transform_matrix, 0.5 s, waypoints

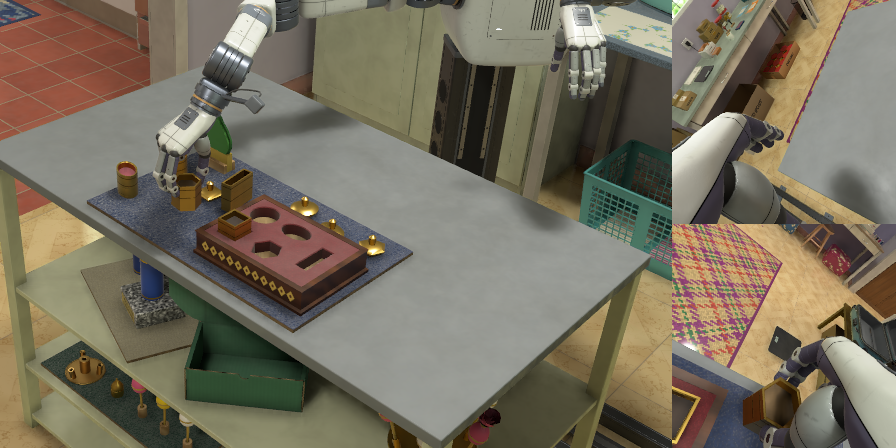R 530 -752 131, 0 0 -100, 55 -84 0, 42, tips 15 17 124, 23 74 126, 7 73 125, -10 41 59, -21 40 53. L 450 -29 290, 0 0 -100, -100 0 0, 96, tips 15 12 123, 21 -106 124, 4 -106 125, -13 -107 122, -28 -104 102. Base. Camera 2106 -820 1087, -82 18 -55, 17 98 7
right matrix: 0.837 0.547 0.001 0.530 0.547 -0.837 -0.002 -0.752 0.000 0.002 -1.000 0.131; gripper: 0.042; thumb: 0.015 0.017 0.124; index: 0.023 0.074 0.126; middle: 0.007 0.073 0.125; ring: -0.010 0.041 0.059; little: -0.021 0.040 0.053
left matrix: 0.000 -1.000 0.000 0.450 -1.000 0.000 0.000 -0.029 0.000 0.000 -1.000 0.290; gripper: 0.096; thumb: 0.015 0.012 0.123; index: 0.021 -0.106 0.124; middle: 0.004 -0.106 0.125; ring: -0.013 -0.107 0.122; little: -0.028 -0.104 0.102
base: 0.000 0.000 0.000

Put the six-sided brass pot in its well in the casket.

right matrix: 0.792 0.611 -0.005 0.607 0.611 -0.792 0.002 -0.656 -0.003 -0.005 -1.000 0.146; gripper: 0.027; thumb: 0.016 0.035 0.121; index: 0.023 0.065 0.124; middle: 0.006 0.064 0.123; ring: -0.011 0.042 0.056; little: -0.021 0.042 0.051
